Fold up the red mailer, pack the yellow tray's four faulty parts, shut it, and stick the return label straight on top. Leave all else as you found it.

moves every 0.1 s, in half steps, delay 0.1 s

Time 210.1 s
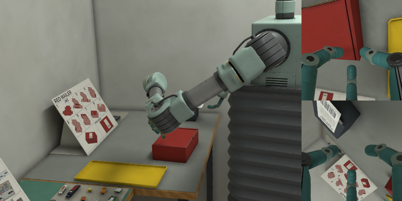C516 R567648761431559541479538410051t500467647i529516646m471516647e672587726 L507648648510595529504529404032t500524646i520488647m479488646e509602561

R528504616521492528500
R522524599519492522500
R512544575514494518500
R500558543
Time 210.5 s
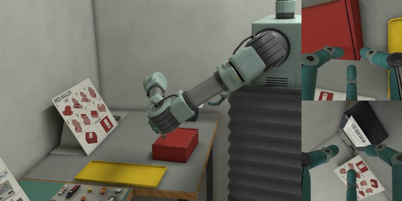C516 R570652781421543543477545414051t500467647i529516646m471516647e671595722 L507648648510595529504529404032t500524646i520488647m479488646e510602561

R493558519
R493536502
R497514497
hold
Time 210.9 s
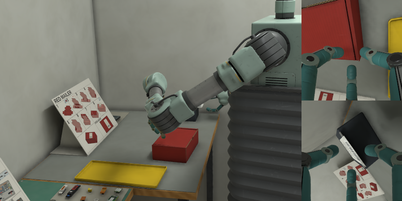C516 R569660784420541544476545414051t500467647i529516646m471516647e666602720 L507648648510595529504529404032t500524646i520488647m479488647e509602561

hold
hold
hold
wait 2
R500494496
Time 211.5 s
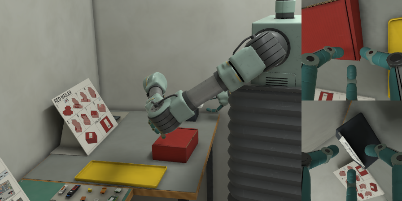C516 R569660784420541544476545414051t500467647i529516646m471516647e666602720 L507648648510595529504529404032t500524646i520488647m479488646e509602561

hold
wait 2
R493500502t500505500i496498500m505498500
R487504506502498501500
R479506509t500506500m505498500
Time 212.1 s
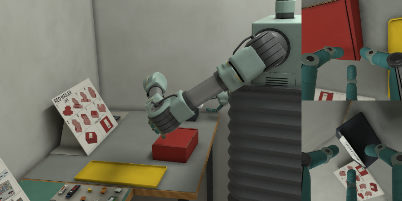C516 R568660784420541544476545414046t500469647i527516646m473516647e664603720 L507648648510595529504529404032t500524646i520488647m479488647e509602561

R477506510t500506500i496498500m504497500
R474502511t500505500i496498500m504497500
R477502510t500505500m504497500
R483500506t500505500i496498500m505497500
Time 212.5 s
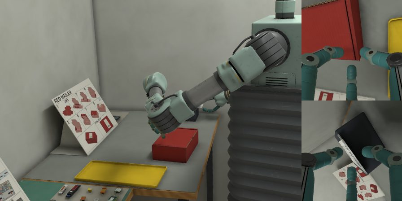C516 R564662787419540543477546414034t500476647i523513646m478513647e658604722 L507648648510595529504529404032t500524646i520488647m479488647e509602561

R490500503t500505500i496498500m505497500
Rt500505500i496498500m505497500
Rt500505500i496498500m505497500
R501498496t500505500i496498500m505497500
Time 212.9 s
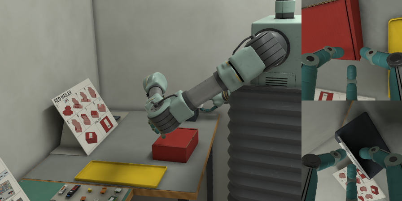C516 R562662788419540543477546414023t500482647i519511646m484509647e657604722 L507648648510595529504529404032t500524646i520488647m479488647e509602561

Rt500505500i496498500m505497500
R501498496t500505500i496498500m505497500
R501498496t500505500i496497500m505497500
Rt500506499i496497500m505497499
